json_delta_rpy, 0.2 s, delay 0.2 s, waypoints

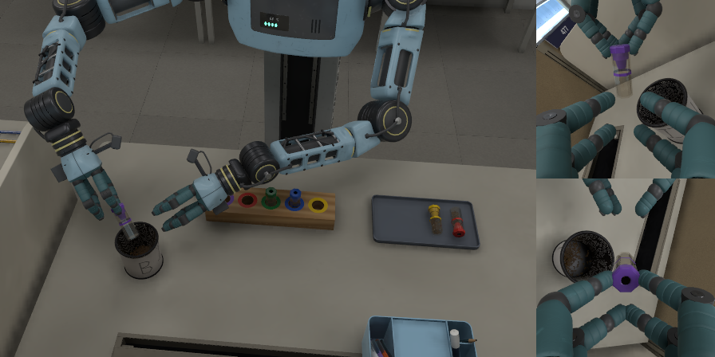R 612 -279 193, 41 52 -75, 69 36 63, 18, tips 18 -17 130, 19 17 130, -19 5 125, -19 -5 125. L 587 -178 166, 56 -77 -30, -70 -25 -67, 23, tips 19 22 130, 19 -18 129, -19 -18 129, -19 17 129. Base. Camera 1200 158 1052, -64 -13 -75, -20 98 0

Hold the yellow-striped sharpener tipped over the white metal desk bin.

{"right": {"position": {"x": -35.3, "y": 23.5, "z": 0.0}, "rotation": {"roll": -6.6, "pitch": -1.7, "yaw": 9.1}, "grip": 0.03, "thumb": {"thumb_x": 0.1, "thumb_y": 31.1, "thumb_z": -18.1}, "index": {"index_x": 0.0, "index_y": -45.9, "index_z": -39.9}, "middle": {"middle_x": 0.0, "middle_y": -30.0, "middle_z": -25.9}, "ring": {"ring_x": 0.0, "ring_y": 30.1, "ring_z": -26.0}}, "left": {"position": {"x": -51.1, "y": 101.9, "z": 0.0}, "rotation": {"roll": 18.5, "pitch": -1.8, "yaw": -6.1}, "grip": 0.30, "thumb": {"thumb_x": 0.1, "thumb_y": 3.0, "thumb_z": 1.7}, "index": {"index_x": 0.0, "index_y": -6.7, "index_z": 2.7}, "middle": {"middle_x": 0.0, "middle_y": -7.1, "middle_z": 2.8}, "ring": {"ring_x": 0.0, "ring_y": 8.4, "ring_z": 2.8}}, "base": {"forward": -0.2, "left": 0.1, "turn_left": 0.0}}
